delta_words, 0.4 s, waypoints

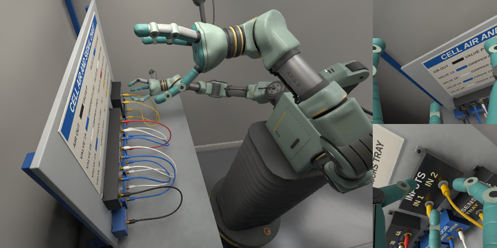R -232 645 803, -97 13 -20, 13 99 2, 59, tips 0 -38 147, 33 19 147, -33 19 147. L -54 197 348, -96 17 -21, -21 0 98, 142, tips 0 82 147, 71 -41 147, -71 -41 147. Base. Camera 1732, 6 74 67, 100 -8 0

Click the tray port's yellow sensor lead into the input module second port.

R right 69 up 41 away 10 tipaway 2 cw 3 tipright 6 open 1t500500500i500500500m500500500 L right 0 tipaway 0 B500500500
